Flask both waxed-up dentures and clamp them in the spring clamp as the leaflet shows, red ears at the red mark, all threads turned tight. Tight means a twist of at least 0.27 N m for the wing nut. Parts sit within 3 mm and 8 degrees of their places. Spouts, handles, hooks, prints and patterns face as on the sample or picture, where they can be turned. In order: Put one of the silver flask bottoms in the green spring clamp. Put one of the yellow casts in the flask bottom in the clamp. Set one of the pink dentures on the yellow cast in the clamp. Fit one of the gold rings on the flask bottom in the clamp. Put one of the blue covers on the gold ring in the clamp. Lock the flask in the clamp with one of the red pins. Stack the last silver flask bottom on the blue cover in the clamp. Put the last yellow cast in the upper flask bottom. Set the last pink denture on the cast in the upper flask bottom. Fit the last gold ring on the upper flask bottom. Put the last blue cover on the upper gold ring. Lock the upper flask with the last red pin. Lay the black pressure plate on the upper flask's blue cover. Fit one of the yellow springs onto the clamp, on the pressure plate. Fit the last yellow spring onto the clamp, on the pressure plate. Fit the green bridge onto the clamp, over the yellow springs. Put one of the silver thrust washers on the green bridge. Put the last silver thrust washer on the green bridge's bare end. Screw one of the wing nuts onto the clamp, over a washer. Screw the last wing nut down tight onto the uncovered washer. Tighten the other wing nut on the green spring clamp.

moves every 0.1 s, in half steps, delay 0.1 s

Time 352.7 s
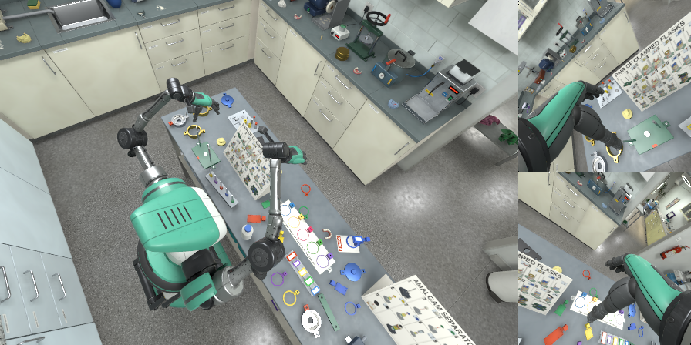C562 R549704372500600500585500553096t515488623i521606624m504606625r487607622l472604602e528697283 L462723439500600500414500449096t515512623i521394624m504394625r487393622l472396602e383732408

hold
R498494498 L498494500
R496484498e496488500 L498484498e500490502
R496468498e494474500 L496470498e498476500
R494456498502500498500e490460497 L496458496502500498500e492458497
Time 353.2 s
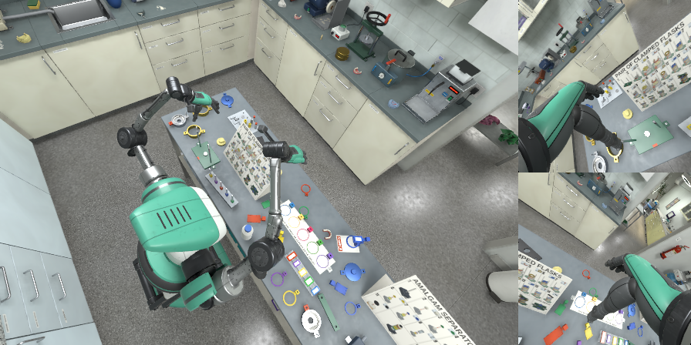C562 R549702372500600500585500553096t515488623i521606624m504606625r487607622l472604602e527697283 L462721439500600500414500449096t515512623i521394624m504394625r487393622l472396602e383731408

R494450496e486456499 L496450496e489442491
R496444498e480454505 L498442498e487428485
R500446500e480454505 L500448500e489432487
R502456500e484456503 L500456500e491442491
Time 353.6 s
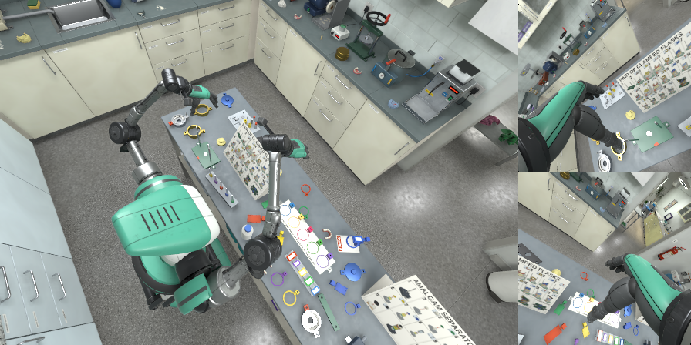C562 R548691371501600501585499553096t515488623i521606624m504606625r487607622l472604602e524688283 L461709438500600501414501449096t515512623i521394624m504394625r487393622l472396602e381719406

R502460500e486460501 L500460500e490448493
R502462500e488460501 L500460500e490448493
R500458500e488458501 L502458500e492446493
R500458500e488458501 L500456500e492444493
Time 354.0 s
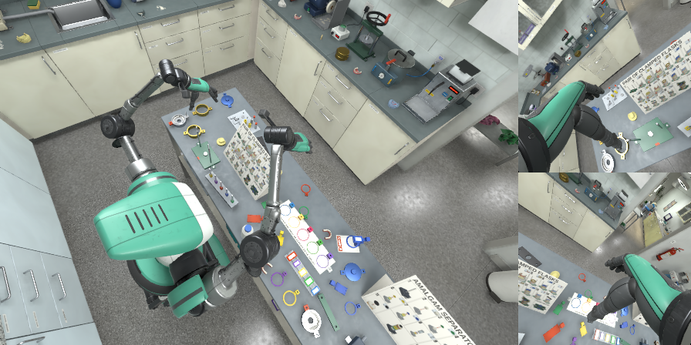C562 R548681371501600501585499553096t515488623i521606624m504606625r487607622l472604602e520677284 L461700438500600501414501449096t515512623i521394624m504394625r487393622l472396602e378704404

R500456500e486456503 L500456500e493444492
R502458500e486458503 L500458502e492446493
R502460500e486460503 L502458502e494446494
R502464500e490462503 L502462500e494452496
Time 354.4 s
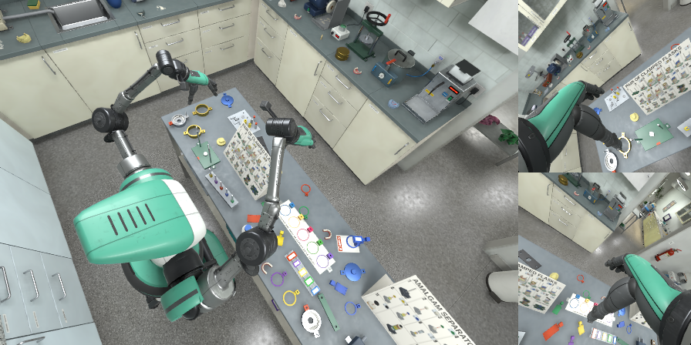C562 R548673371501600501585499553096t515488623i521606624m504606625r487607622l472604602e518670285 L461692438500600501414501449096t515512623i521394624m504394625r487393622l472396602e377696402

R502466500e490464503 L502466500e496454496
R502462500500500500500e488464505 L502464500e496454496
R502464502e488464505 L502462500e498452496
R502464502e490464505 L500462500500500500500e498454498
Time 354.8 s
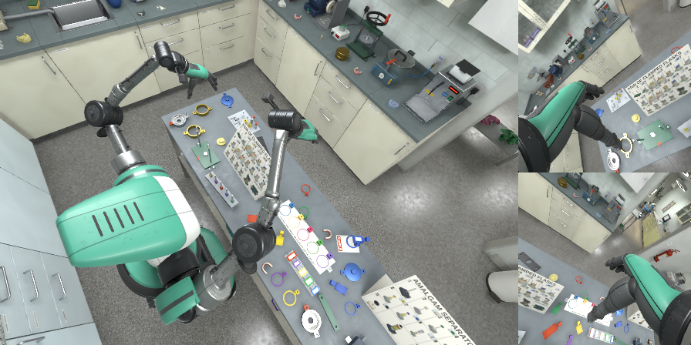C562 R549666371501600501585499553096t515488623i521606624m504606625r487607622l472604602e515662285 L461684439500600501414501449096t515512623i521394624m504394625r487393622l472396602e376685401

R502466500e494464504 L502464500e498456500
R502474500500500500500e500466498 L502474502e498464502
R502486502e504476496 L502486502e498478504
L502496500498500500500e500492504
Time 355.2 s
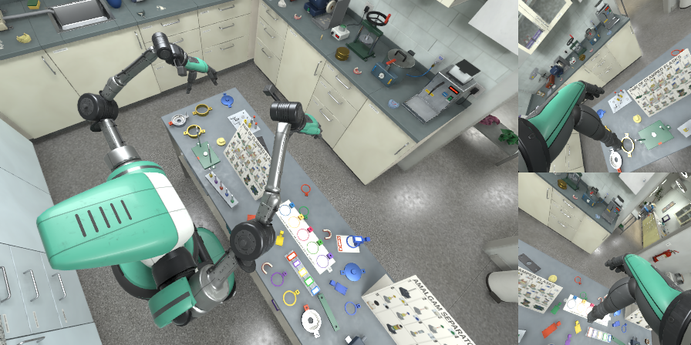C562 R549660371501600500585499553096t515488623i521606624m504606625r487607622l472604602e514655286 L462678439500600501414500449096t515512623i521394624m504394625r487393622l472396602e375677401

R502502500 Le502500502
hold
hold
hold
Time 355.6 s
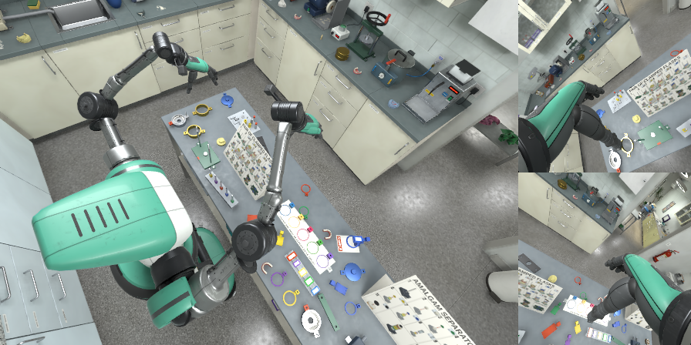C562 R550660372501600501585499553096t515488623i521606624m504606625r487607622l472604602e514654285 L462678439500600500414500449096t515512623i521394624m504394625r487393622l472396602e375676401

R492516503505498518500 L498500500
R485540509514494537500 L500506504
R481558511522492560500 L502514506500502500500
R477560509529494574500 L503518508500504502500
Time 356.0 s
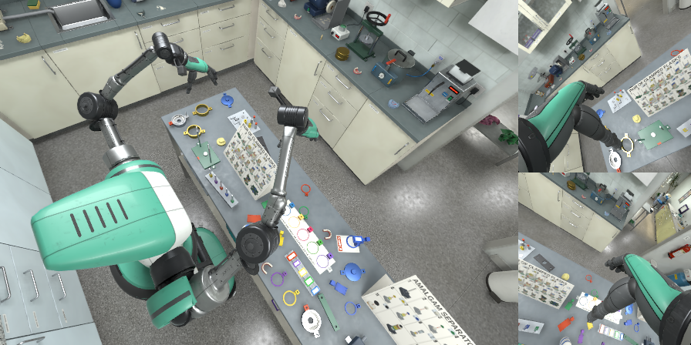C562 R546665373484598506583510555096t515488623i521606624m504606625r487607622l472604602e517656284 L461679439500600500414500449096t515512623i521394624m504394625r487393622l472396602e375676401

R476548498534496588500 L503520508500504502500
R475528488538500597500 L503522508500504500500
R484502475540504599500 L504522506500504500500
R496480462540508599500 L504524506498504500500
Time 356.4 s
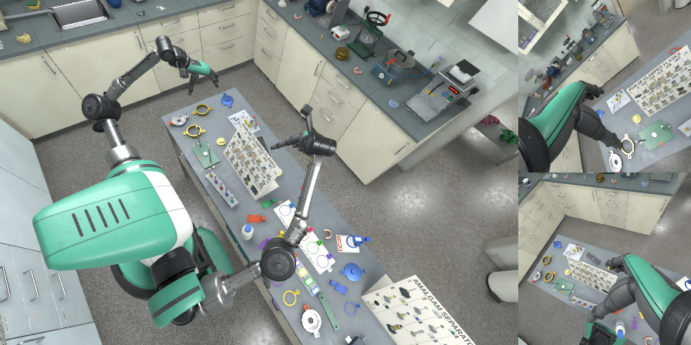C562 R539673374429566527564543563096t515488623i521606624m504606625r487607622l472604602e532671276 L462684441500600500413500451096t515512623i521394624m504394625r487393622l472396602e376680403

R515460449538510597500 L504524506498504500500
R532450438534512594500 L504524506500504500500
R549440427532512592500 L506524506500506500500
R559436418532514592500 L506526506500506500500
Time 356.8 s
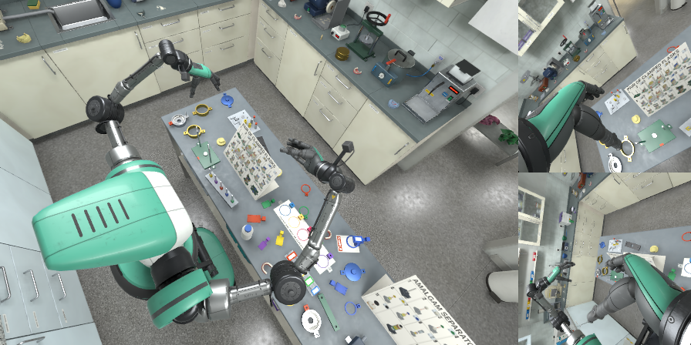C562 R543662363409500542534559573096t515488623i521606624m504606625r487607622l472604602e542690262 L463689443500600499411499454096t515512623i521394624m504394625r487393622l472396602e376685405

R572434408530514590500e505574422 L506524506500504500500
R581436399528512588500e499564424 L506524504500504502500
R591438392528510588500e493558427 L508524503500506502500
R595444388528510588500 L508526503500506500500
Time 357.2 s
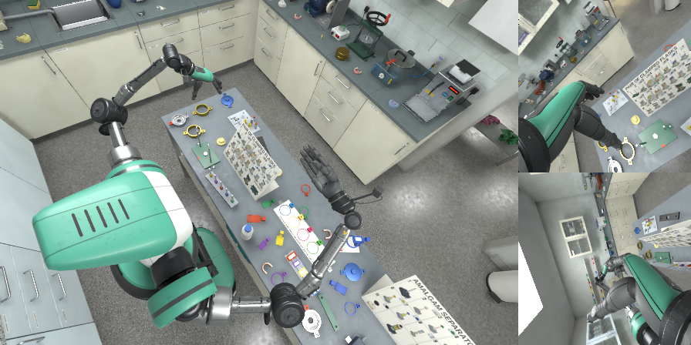C562 R559646344434439544504555583096t515488623i521606624m504606625r487607622l472604602e544705247 L465694444499600499410498457096t515512623i521394624m504394625r487393622l472396602e377689406

R600452386526508588500 L510526503500506500500
R602460384527506586500 L510524501500506500500
R604470384527504586500 L510524501500506500500
R604480386527502586500 L510524501500506500500
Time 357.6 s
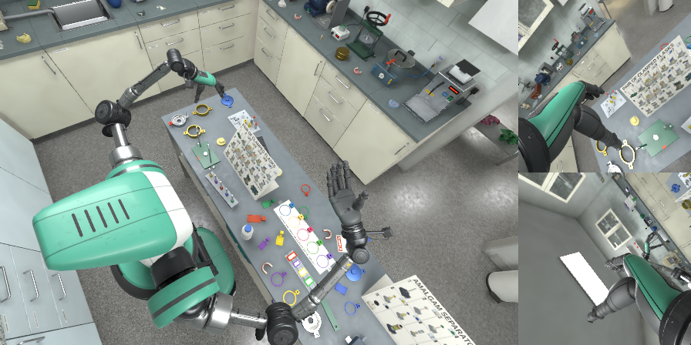C562 R585635317493405530479530593096t515488623i521606624m504606625r487607622l472604602e539717230 L467701444499600498408499462096t515512623i521394624m504394625r487393622l472396602e379695408

R601492392526500588500 L512524499500506500500
R599504398526498588500 L512524499500506500500
R594520406526496588500 L512524499500506500500
R590534414526496588500 L514522499500506500500
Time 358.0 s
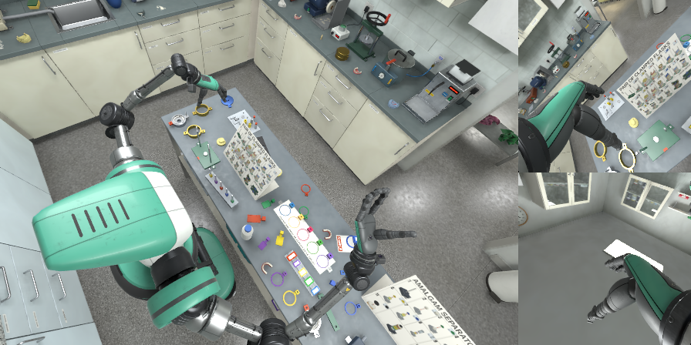C562 R608636295551415513469496595096t515488623i521606624m504606625r487607622l472604602e534721219 L469706444499600498406498466096t515512623i521394624m504394625r487393622l472396602e381698408

R583552425526494590500 L514522497500506500500
R574564433526494590500 L514522497500506500500
R562580444524494592500 L516522495500506500500
R549592455524496594500 L516520495500506500500e494484496
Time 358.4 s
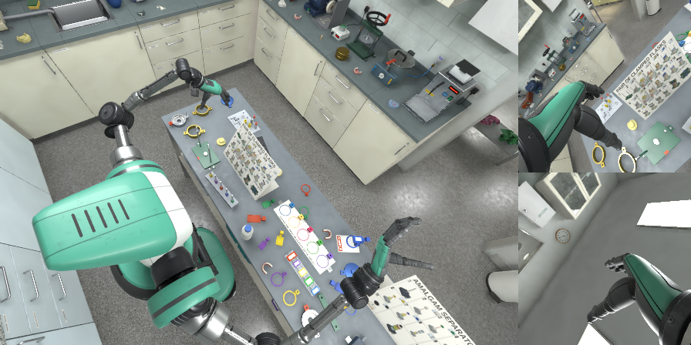C562 R625652281592461505479462590096t515488623i521606624m504606625r487607622l472604602e529720209 L473711444499600498405498470096t515512623i521394624m504394625r487393622l472396602e379695408

R530606464522496596500e477476456 L516522493500508500500e498494502
R514616473522496598500e479470459 L516522495500508498500e498488500
R493634484518498601500e478468461 L518526495502508500500e498478496
R471626486516500601500e480462467 L520510495502506498500e500472496
